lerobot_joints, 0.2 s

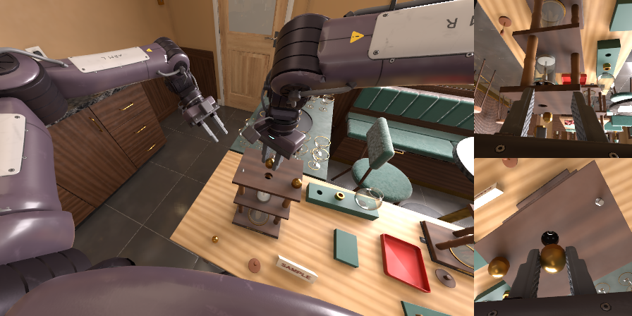R joints 136 15 -114 105 -67 40 -145, 426 -21 404, -1 0 -100, 59 81 0, 27. L joints 114 39 -118 75 -70 65 17, 525 155 387, -30 -64 -71, 91 -42 0, 40. Torso joints 777. Base. Head 11 49. Camera 134 16 745, 64 13 -76, 19 -98 0
{"right_j1.pos": 135.8, "right_j2.pos": 14.6, "right_j3.pos": -114.2, "right_j4.pos": 104.8, "right_j5.pos": -67.2, "right_j6.pos": 39.8, "right_j7.pos": -145.1, "right_grip.pos": 24, "left_j1.pos": 114.2, "left_j2.pos": 39.2, "left_j3.pos": -117.9, "left_j4.pos": 74.8, "left_j5.pos": -70.1, "left_j6.pos": 65.0, "left_j7.pos": 17.2, "left_grip.pos": 36, "t1.pos": 777.1, "forward.pos": 0.0, "left.pos": 0.0, "turn_left.pos": 0.0, "pan.pos": 11.2, "tilt.pos": 48.9}

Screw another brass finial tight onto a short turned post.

{"right_j1.pos": 135.8, "right_j2.pos": 11.9, "right_j3.pos": -119.7, "right_j4.pos": 96.5, "right_j5.pos": -66.2, "right_j6.pos": 42.0, "right_j7.pos": -155.8, "right_grip.pos": 0, "left_j1.pos": 114.3, "left_j2.pos": 39.3, "left_j3.pos": -117.8, "left_j4.pos": 75.0, "left_j5.pos": -70.2, "left_j6.pos": 65.0, "left_j7.pos": 17.3, "left_grip.pos": 36, "t1.pos": 776.6, "forward.pos": -0.1, "left.pos": -0.1, "turn_left.pos": 0.0, "pan.pos": 11.2, "tilt.pos": 48.9}
